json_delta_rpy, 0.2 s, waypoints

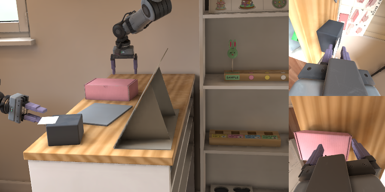R 451 -58 120, 18 6 -98, 20 -98 -2, 94. L -120 79 84, -5 -97 -24, -1 -24 97, 30. Base. Camera -1338 -641 534, 93 25 -28, 25 -97 -5

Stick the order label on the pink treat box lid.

{"right": {"position": {"x": -5.3, "y": 0.7, "z": 1.9}, "rotation": {"roll": 0.8, "pitch": -1.4, "yaw": 12.0}}, "left": {"position": {"x": 0.5, "y": -2.8, "z": -0.8}, "rotation": {"roll": 0.3, "pitch": 0.0, "yaw": 0.0}}}
